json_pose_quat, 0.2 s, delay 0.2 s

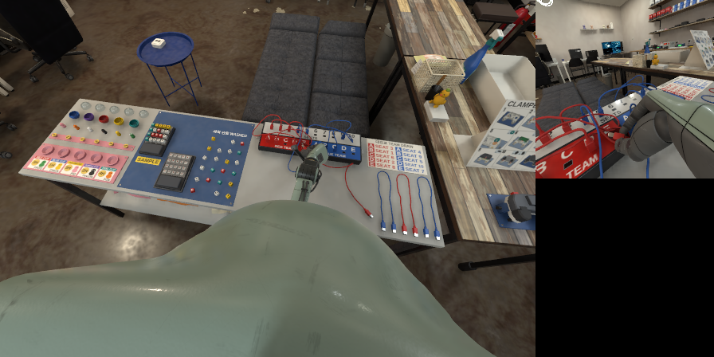R 701 -31 54, 54 40 -74, 65 -76 7, 0, tips 20 42 149, 21 71 151, 8 53 81, -13 49 72. Base. Camera 92 14 876, 46 11 -88, 23 -97 0
{"arm": {"position": [0.701, -0.031, 0.054], "rotation": [0.095, -0.871, -0.334, -0.347], "gripper": 0.000, "thumb": [0.020, 0.042, 0.149], "index": [0.021, 0.071, 0.151], "middle": [0.008, 0.053, 0.081], "ring": [-0.013, 0.049, 0.072]}, "base": [0.000, 0.000, 0.000]}

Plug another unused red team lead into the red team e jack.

{"arm": {"position": [0.701, -0.031, 0.053], "thumb": [0.021, 0.056, 0.145], "index": [0.024, 0.055, 0.146], "middle": [0.008, 0.054, 0.077], "ring": [-0.013, 0.050, 0.068]}}
